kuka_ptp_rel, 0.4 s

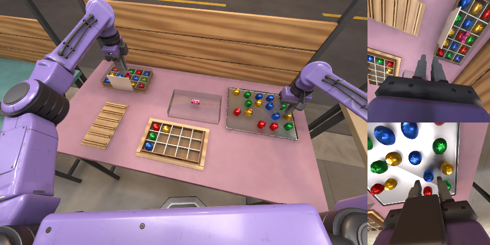R joints 85 72 87 87 -61 -99 59, 513 -459 914, 0 0 -100, -25 -97 0, 42. L joints 91 21 102 41 -56 -123 -33, 672 242 1032, 0 0 -100, 100 -8 0, 17. Torso joints 766. Base. Head -2 58. Camera 119 -3 1467, 53 -2 -85, -3 -100 0

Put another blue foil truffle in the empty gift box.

R: PTP_REL {A1 -1.27, A2 -0.64, A3 -1.82, A4 -0.84, A5 -1.91, A6 4.06, A7 -1.85}
L: PTP_REL {A1 0.62, A2 -0.11, A3 0.09, A4 -0.25, A5 0.65, A6 -0.91, A7 0.43}
SET_torso({t1 -6.4})
